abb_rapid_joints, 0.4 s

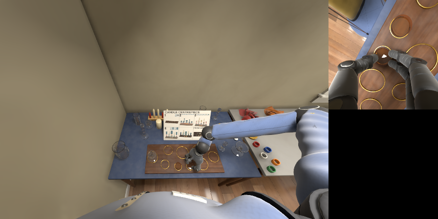R joints 67 50 -116 122 -53 -26 125, 401 -219 57, -12 14 -98, 88 47 -5, 26, tips 0 -25 175, 15 23 177, -15 25 178. Torso joints 910. Base. Camera 135 -8 985, 68 0 -74, -1 -100 0
MoveAbsJ [66.5,50.5,-116.4,122.0,-52.6,-25.6,124.5], vmax, fine, tool0;
g_MoveTo 26.4;
Set_thumb [0.0,-24.9,175.5];
Set_index [15.2,22.8,177.2];
Set_middle [-15.2,25.3,177.6];
Set_torso [909.8];
Set_base [0.0,0.0,0.0];

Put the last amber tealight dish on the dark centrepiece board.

MoveAbsJ [64.9,53.2,-115.4,119.6,-48.0,-19.4,118.3], vmax, fine, tool0;
g_MoveTo 11.9;
Set_thumb [0.0,-7.5,169.2];
Set_index [15.2,10.6,173.0];
Set_middle [-15.2,10.3,173.0];
Set_torso [908.9];
Set_base [0.0,0.1,0.0];
